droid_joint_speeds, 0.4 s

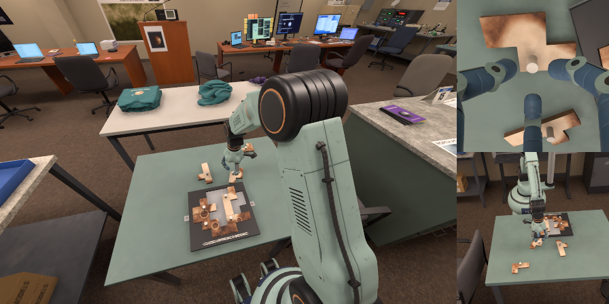R joints 2 27 101 1 43 -119, 482 -18 59, 0 0 -100, -45 89 0, 34, tips 0 -25 146, 21 12 146, -22 12 146. Torso joints 253. Base. Camera 49 180 663, 65 -26 -71, -37 -93 0

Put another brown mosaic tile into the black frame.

[0.00, 0.07, 0.01, 0.00, -0.07, 0.00, 0.76, 0.000, 0.000, 0.000, 0.000, 0.000, 0.000, 0.000, 0.000, 0.000, 0.000, 0.000, 0.000, 0.000]
